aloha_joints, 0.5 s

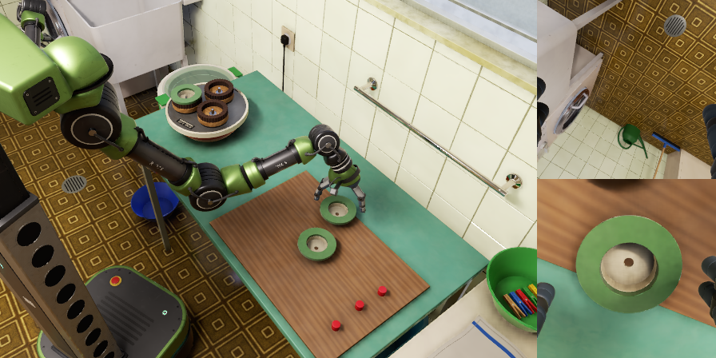R joints 40 29 80 -26 -78 -140, 517 -647 901, 1 0 -100, -14 99 0, 123, tips 0 -71 145, 12 69 147, -12 69 147. L joints 41 36 76 -30 -114 -46, 532 685 954, 33 34 -88, -94 6 -33, 126, tips 0 75 145, 12 -74 147, -12 -74 147. Torso joints 614. Base. Camera -372 -949 1981, 58 36 -73, 53 -85 0
[0.715, 0.637, 1.331, -0.522, -1.983, -0.801, 1.00, 0.000, 0.075, 0.145, 0.012, -0.074, 0.147, -0.012, -0.074, 0.147, 0.700, 0.512, 1.397, -0.452, -1.366, -2.438, 0.98, 0.000, -0.071, 0.145, 0.012, 0.069, 0.147, -0.012, 0.069, 0.147, 0.614, 0.000, 0.000, 0.000]

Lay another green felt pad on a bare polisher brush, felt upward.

[0.715, 0.637, 1.331, -0.522, -1.983, -0.801, 1.00, 0.000, 0.075, 0.145, 0.012, -0.074, 0.147, -0.012, -0.074, 0.147, 0.694, 0.502, 1.329, -0.465, -1.296, -2.396, 0.92, 0.000, -0.068, 0.145, 0.012, 0.066, 0.147, -0.012, 0.066, 0.147, 0.614, 0.000, 0.000, 0.000]
